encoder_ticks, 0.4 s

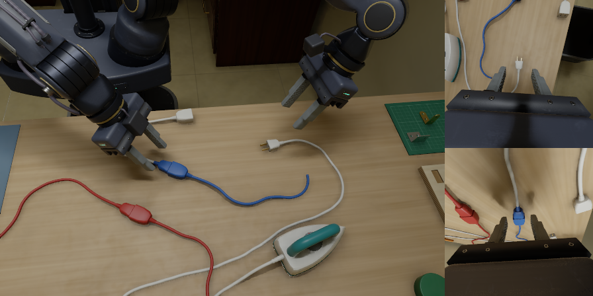R joints -40 48 1 84 -5 32 -21, 483 194 827, 23 47 -85, -89 45 0, 45. L joints 32 26 -10 63 15 90 54, 452 479 894, 14 -45 -88, -99 -14 -8, 50. Torso joints 346. Camera 816 260 1400, -50 11 -86, 13 99 5
1596,2598,2059,3003,1987,2408,1807,45,2417,2343,1932,2763,2217,3071,2663,50,346

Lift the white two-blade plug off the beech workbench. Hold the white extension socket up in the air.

1642,2550,2150,3043,2001,2432,1702,50,2416,2360,1927,2759,2210,3067,2671,47,346
